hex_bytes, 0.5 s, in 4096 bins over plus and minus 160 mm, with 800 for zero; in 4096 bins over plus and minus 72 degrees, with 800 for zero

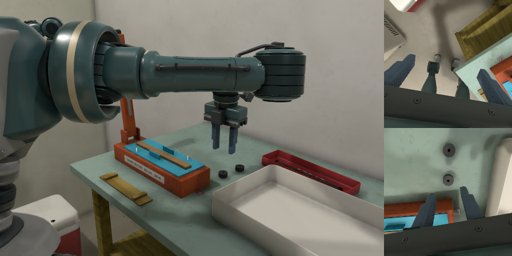R 91 366 846, 0 100 -1, 77 0 -64, 42. L -423 270 1050, 0 100 0, 99 0 -12, 110. Base. Camera 462, 0 34 94, 100 0 0

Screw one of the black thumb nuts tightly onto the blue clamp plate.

80B8118C88028007D99D2800800800800800800000800800800
